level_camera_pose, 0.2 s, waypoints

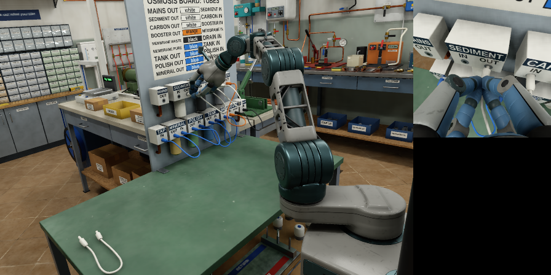R -64 230 1167, -66 64 40, 75 55 37, 3, tips 0 -9 159, 9 0 160, 0 12 159, -11 0 161. Base. Camera 538, -3 34 94, 100 8 0
R484557542434564540575555537003t500500500i500500500m500500500r500500500 B500500500

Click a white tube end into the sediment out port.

R483557542434564540575555537000t500497498i500500496m500499497r502500495
